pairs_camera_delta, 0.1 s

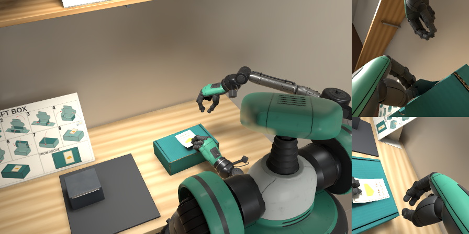R 126 -32 1442, -13 75 65, -95 -28 13, 11, tips 15 34 125, 23 59 125, 7 59 125, -10 41 66, -22 39 59. L 81 107 1419, -64 -10 76, 25 91 33, 0, tips 15 -41 124, 23 -52 125, 7 -52 125, -10 -43 56, -22 -42 51. Base. Camera 1912, -4 -79 -61

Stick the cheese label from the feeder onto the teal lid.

R: position x=+0 y=+0 z=+0 grip=-1 thumb thumb_x=+0 thumb_y=+0 thumb_z=+0 index index_x=+0 index_y=-1 index_z=+0 middle middle_x=+0 middle_y=+0 middle_z=+0 ring ring_x=+0 ring_y=-1 ring_z=+0 little little_x=+0 little_y=+0 little_z=-1 | L: position x=+0 y=+2 z=+1 rotation rx=-0.1 ry=+0.0 rz=-0.1 grip=+1 thumb thumb_x=+1 thumb_y=-10 thumb_z=-3 index index_x=-1 index_y=+5 index_z=-2 middle middle_x=-1 middle_y=+6 middle_z=-3 ring ring_x=-1 ring_y=+0 ring_z=+0 little little_x=+1 little_y=+1 little_z=+0 | base forward=+0 left=+0 turn_left=+0.0
